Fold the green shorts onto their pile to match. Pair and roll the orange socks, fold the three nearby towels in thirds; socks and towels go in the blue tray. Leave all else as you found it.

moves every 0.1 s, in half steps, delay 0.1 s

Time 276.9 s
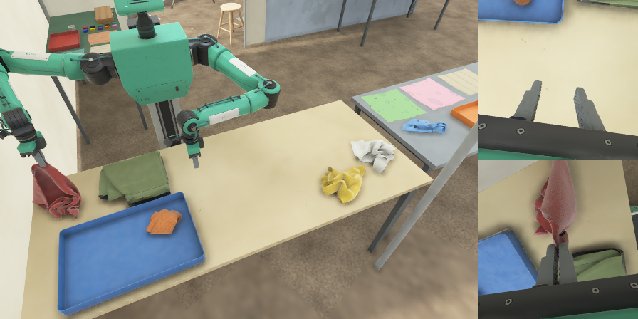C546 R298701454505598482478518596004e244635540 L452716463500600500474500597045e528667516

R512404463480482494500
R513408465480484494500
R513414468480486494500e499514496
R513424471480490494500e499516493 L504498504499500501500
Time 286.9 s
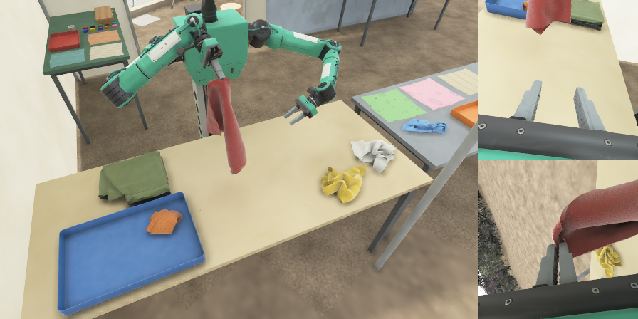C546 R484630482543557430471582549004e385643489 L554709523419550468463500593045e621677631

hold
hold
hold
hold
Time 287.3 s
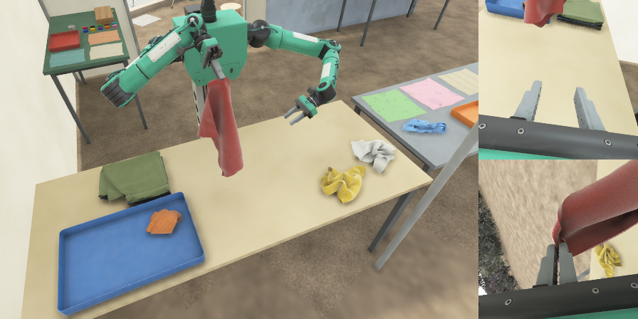C546 R485630483543557430470582549004e386643489 L555710523419550468463500593045e621677631

hold
hold
hold
hold
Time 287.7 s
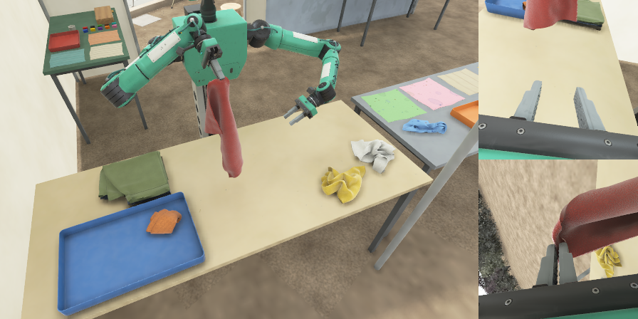C546 R484630482543557430470582549004e386643489 L555710523419550468463500593045e621677631

hold
hold
hold
hold
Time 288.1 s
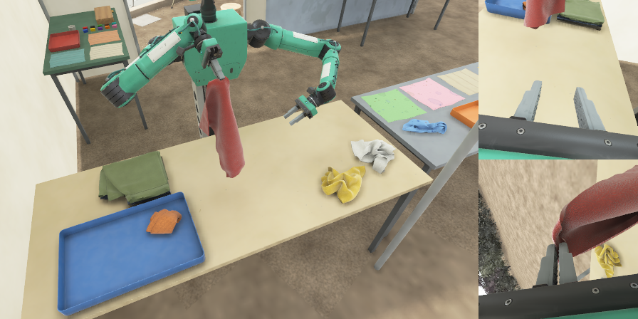C546 R484630482543557430470582549004e386643489 L555710523419550468463500593045e621677631

hold
hold
hold
hold
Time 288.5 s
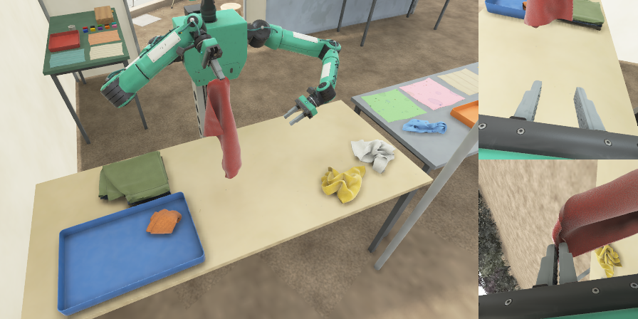C546 R484630482543557430470582549004e386643489 L555710523419550468463500593045e621677631

hold
hold
hold
hold
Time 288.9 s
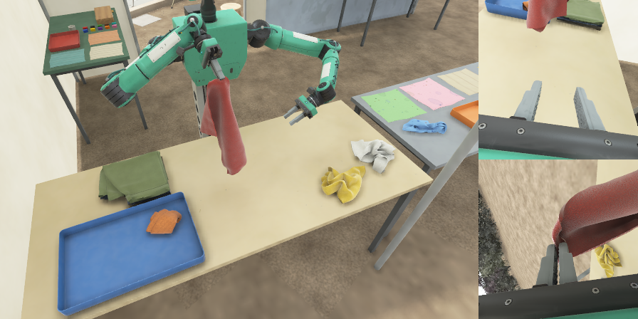C546 R484630482543557430470582549004e386643489 L555710523419550468463500593045e621677631

hold
hold
hold
hold
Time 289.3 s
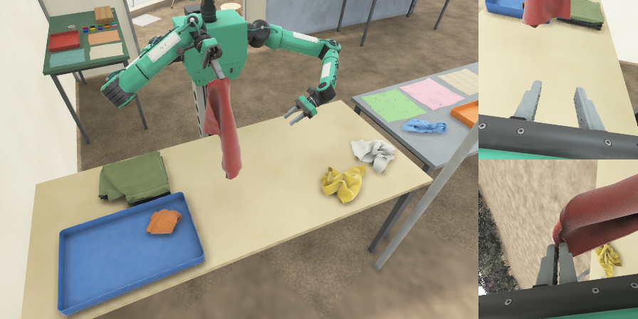C546 R484630482543557430470582549004e386643489 L555710523419550468463500593045e621677631

hold
hold
hold
hold
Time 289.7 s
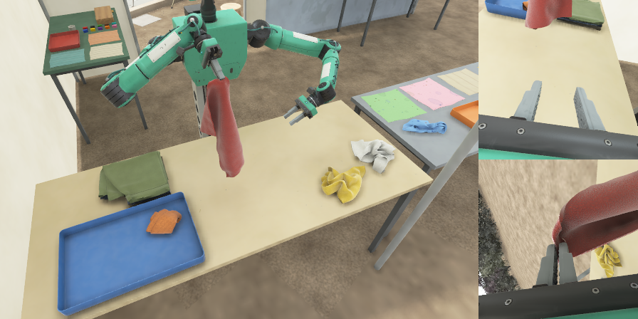C546 R484630482543557430470582549004e386643489 L555710523419550468463500593045e621677631

hold
hold
hold
hold
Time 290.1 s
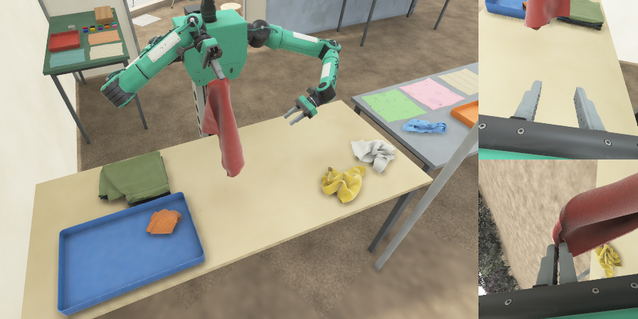C546 R484630482543557430470582549004e386643489 L555710523419550468463500593045e621677631

hold
hold
hold
hold
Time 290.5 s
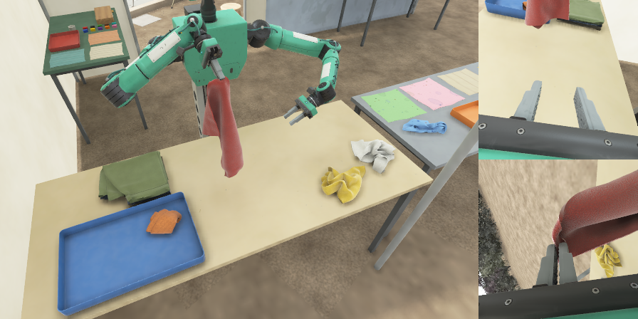C546 R484630482543557430470582549004e386643489 L555710523419550468463500593045e621677631

hold
hold
hold
hold
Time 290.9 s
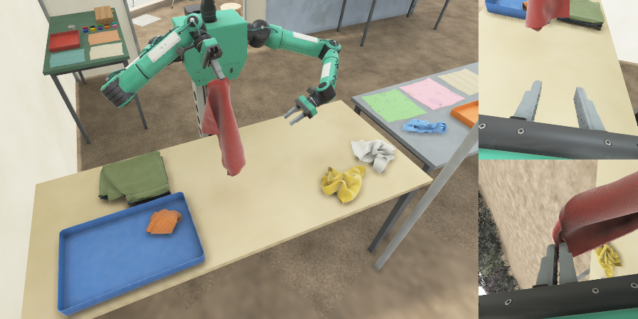C546 R484630482543557430470582549004e386643489 L555710523419550468463500593045e621677631

hold
hold
hold
hold
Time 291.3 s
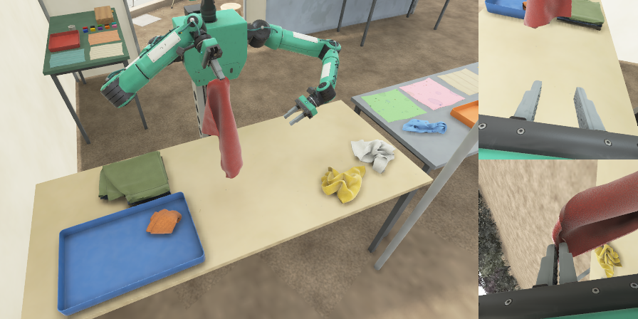C546 R484630482543557430470582549004e386643489 L555710523419550468463500593045e621677631

hold
hold
hold
hold
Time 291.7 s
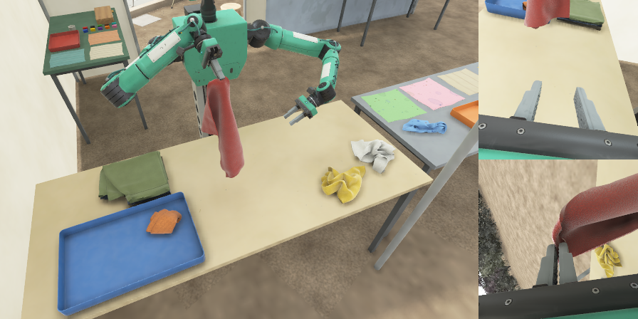C546 R484630482543557430470582549004e386643489 L555710523419550468463500593045e621677631

hold
hold
hold
hold
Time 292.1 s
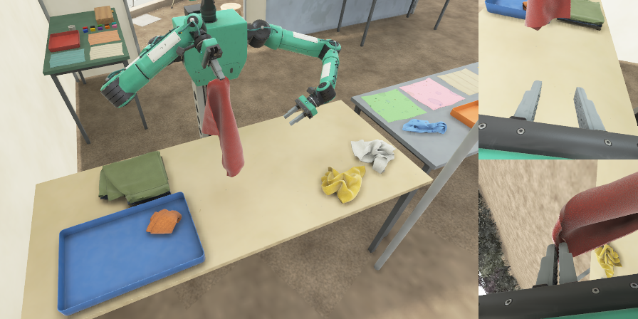C546 R484630482543557430470582549004e386643489 L555710523419550468463500593045e621677631

hold
hold
hold
hold
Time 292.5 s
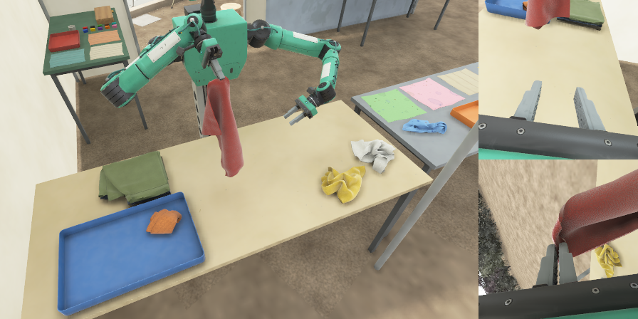C546 R484630482543557430470582549004e386643489 L555710523419550468463500593045e621677631

hold
hold
hold
hold
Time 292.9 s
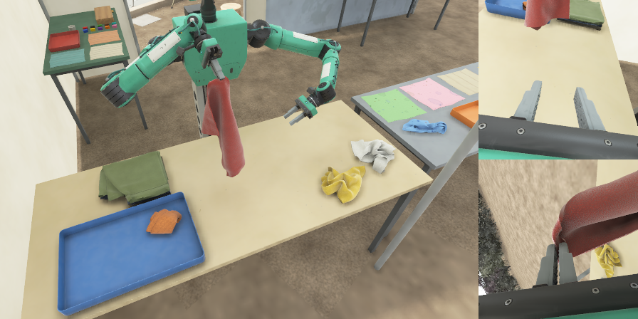C546 R484630482543557430470582549004e386643489 L555710523419550468463500593045e621677631

hold
hold
hold
hold
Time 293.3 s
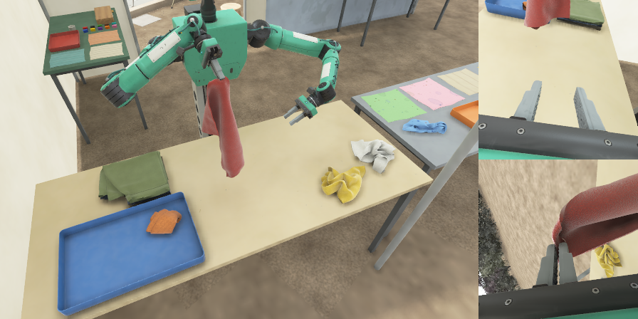C546 R484630482543557430470582549004e386643489 L555710523419550468463500593045e621677631

hold
hold
hold
hold
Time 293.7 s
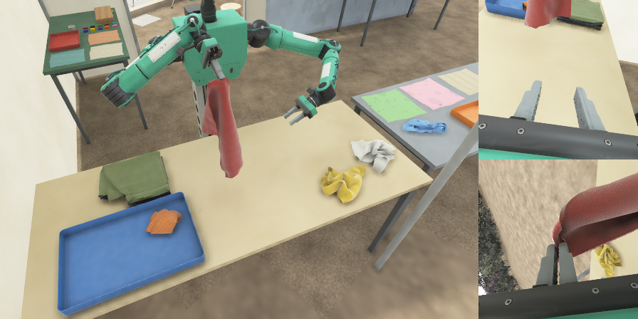C546 R484630482543557430470582549004e386643489 L555710523419550468463500593045e621677631

hold
hold
hold
hold
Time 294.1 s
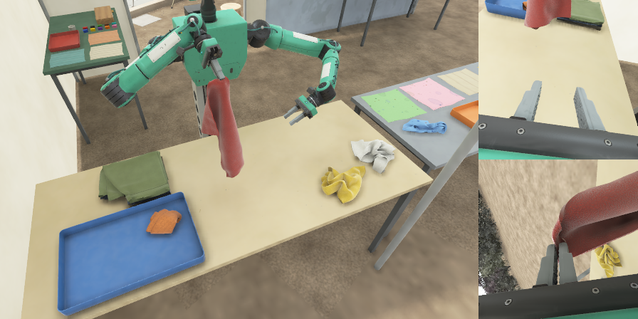C546 R484630482543557430470582549004e386643489 L555710523419550468463500593045e621677631

hold
hold
hold
hold
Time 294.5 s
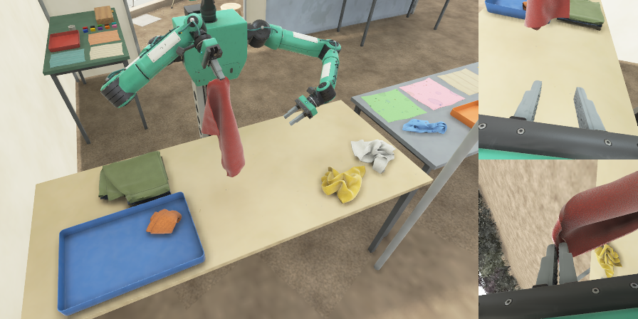C546 R484630482543557430470582549004e386643489 L555710523419550468463500593045e621677631

hold
hold
hold
hold
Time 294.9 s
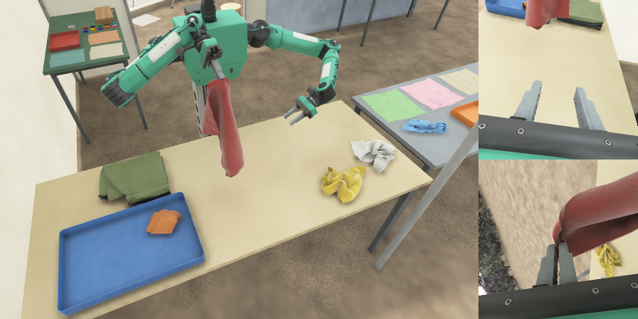C546 R484630482543557430470582549004e386643489 L555710523419550468463500593045e621677631

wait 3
L494498503500498500500
L489498503499496501500
L482500504499492501500
L474500505497488503500
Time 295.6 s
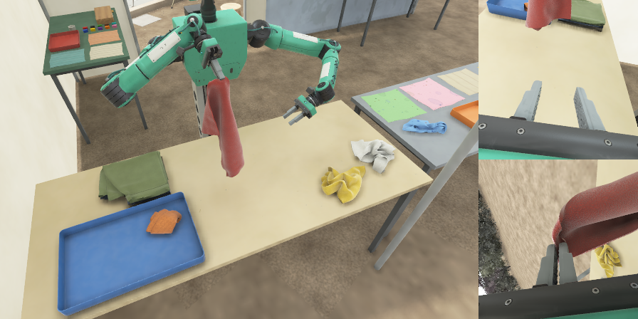C546 R484630482543557430470582549004e386643489 L553710523420549465460500592045e621677632

L467500506499484504500
L460500508499480504505
L455502508497476506500
L450502506494474506500
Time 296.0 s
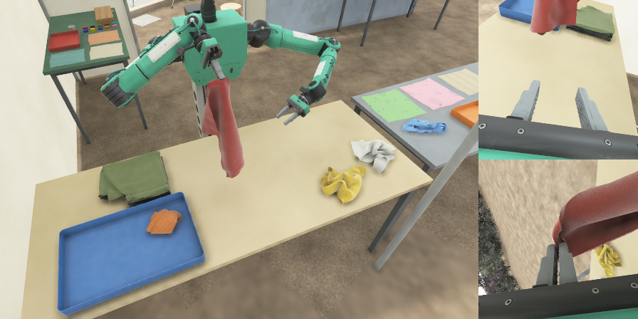C546 R484630482543557430470582549004e386643489 L545710524424545453447500585050e621676636

L445504506494472506500
L445502506494472506504
L452500505494476506500
L460500505496482504500
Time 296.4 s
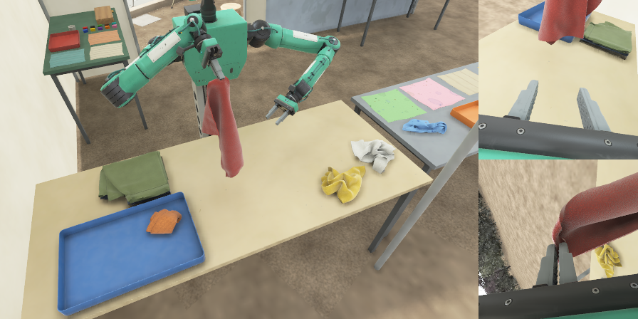C546 R484630482543557430470582549004e386643489 L534711525434540437431500573054e621675637

L463502505497484503500
L465502504497484503500
L460502502496482504500
L455502502494478506500
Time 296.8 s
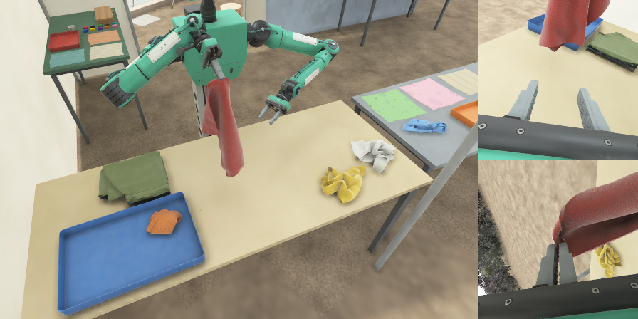C546 R484630482543557430470582549004e386643489 L525712526442536427422500562054e618684637

L450502500493474504500
L445502498491470503500
L438504496490466504506
L436506495490466504500
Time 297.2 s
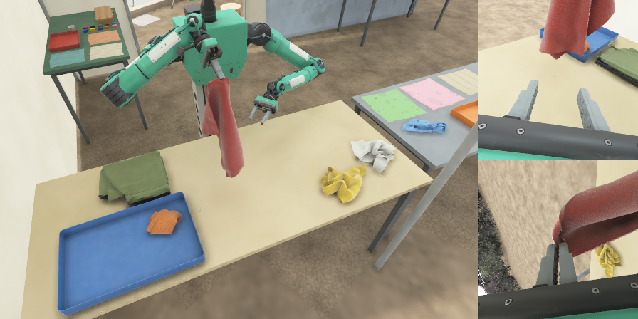C546 R484630482543557430470582549004e386643489 L515713526456530415411500546060e600715640

L438504493491466503500
L439504489490468501500
L438506485490470501500
L441506479490472501500
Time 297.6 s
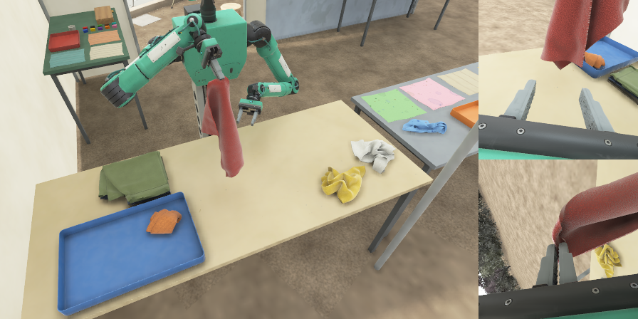C546 R484630482543557430470582549004e386643489 L502715524477523405403500524060e566741642

L441506471490474501500
L439510454492474500500
L436512442492472500500e342526472
L444510445493478501500e370512469
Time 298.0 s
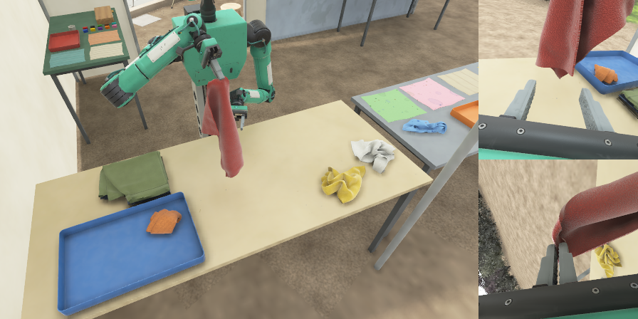C546 R484630482543557430471582549004e386643489 L486717512499516401400500501060e531750641

L463506461494486500500e411504477
L483502483497492500500e456500486
L497498497
hold
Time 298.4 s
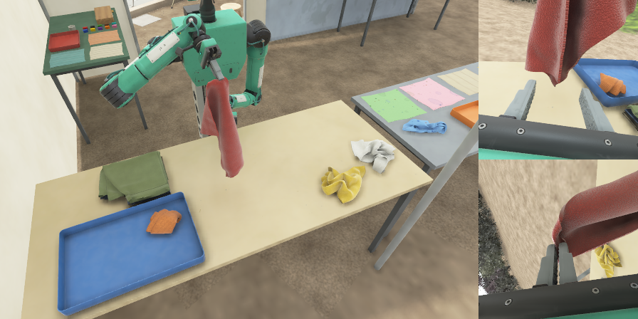C546 R484630482543557430471582549004e386643489 L483718508504514401400500496060e518750638

hold
hold
hold
L501498504
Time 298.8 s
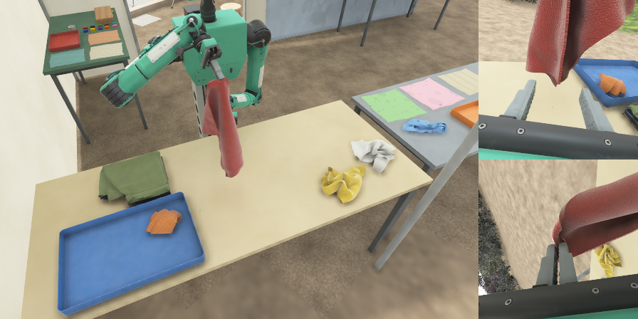C546 R484630482543557430471582549004e386643489 L483718508504514401400500496060e519750638

L504498504
hold
hold
hold
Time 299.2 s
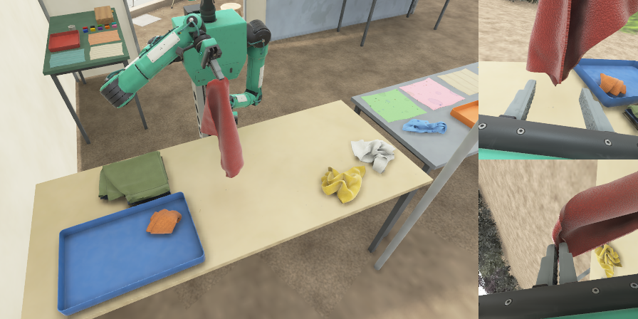C546 R484630482543557430471582549004e386643489 L483718509504514401400500496060e519750638

hold
hold
hold
hold
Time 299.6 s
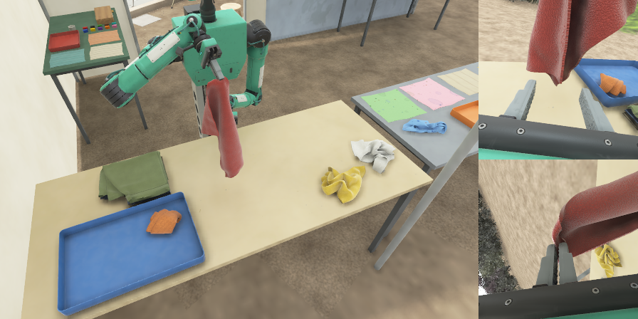C546 R484630482543557430471582549004e386643489 L483718509504514401400500496060e519750638

hold
hold
hold
hold
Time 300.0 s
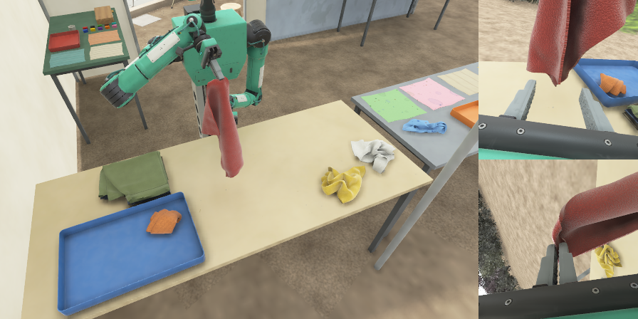C546 R484630482543557430471582549004e386643489 L483718509504514401400500496060e519750638

hold
hold
hold
hold
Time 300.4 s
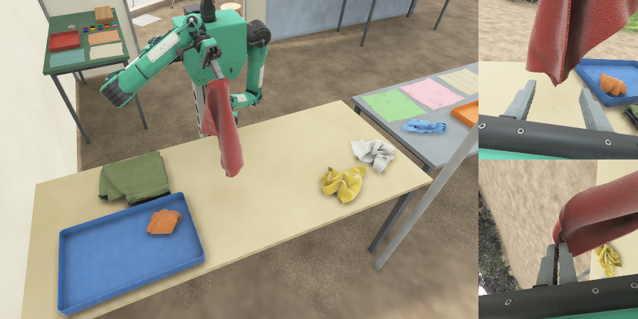C546 R484630482543557430471582549004e386643489 L483718509504514401400500496060e519750638

hold
L500500494
L499502482500500500493
L499504467
L499506456500500500489
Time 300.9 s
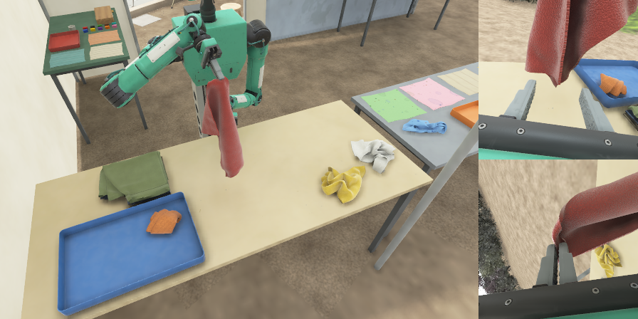C546 R484630482543557430471582549004e386643489 L483719506504514401400500496053e518751634

L498504452
L498506455
L498504463
L499502476
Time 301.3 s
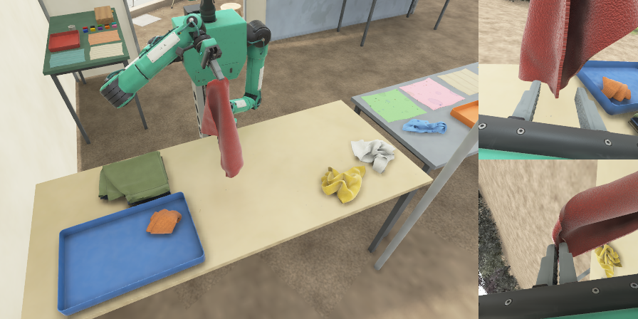C546 R484630482543557430471582549004e386643489 L482720495504514401400500496047e517751625

L500500492
hold
hold
L500498503500500500491
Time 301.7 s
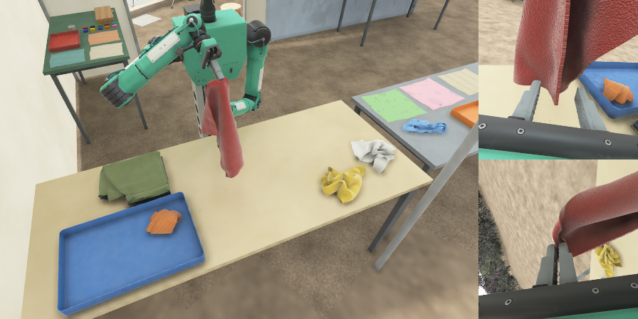C546 R484630482543557430471582549004e386643489 L482720493504514401400500496047e516751624

hold
hold
hold
L503498503497500500484
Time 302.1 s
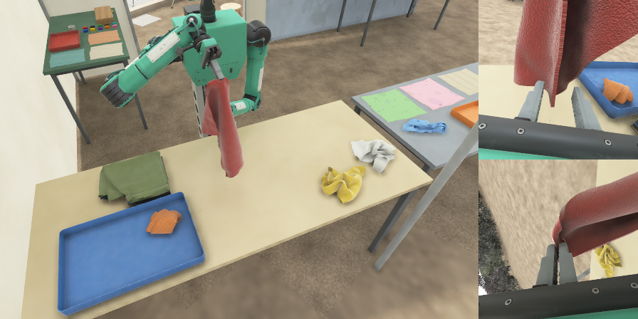C546 R484630482543557430471582549004e386643489 L482721493504515401400500496038e516751624

hold
L500498503500500500500
L500498503
L501498501500500500478
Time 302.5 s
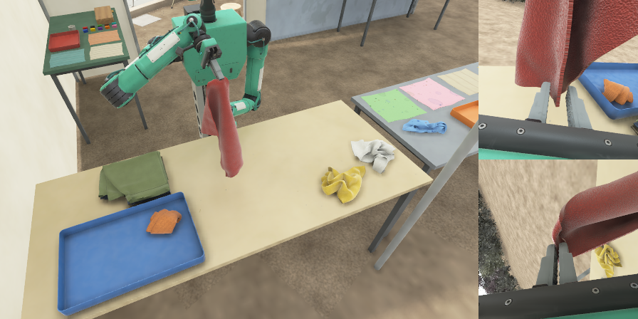C546 R484630482543557430471582549004e386643489 L482720493504514401400500496022e516751624

hold
hold
hold
hold
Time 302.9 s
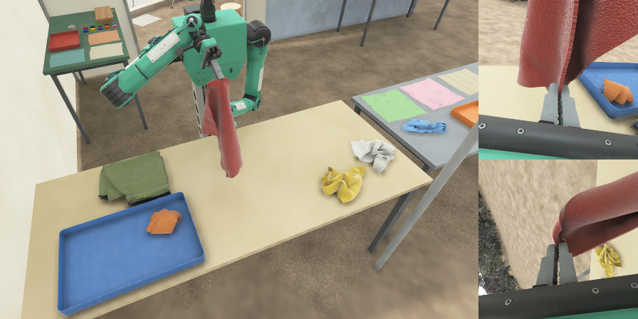C546 R484630482543557430471582549004e386643489 L482721493504514401400500496003e516751624

hold
hold
hold
hold
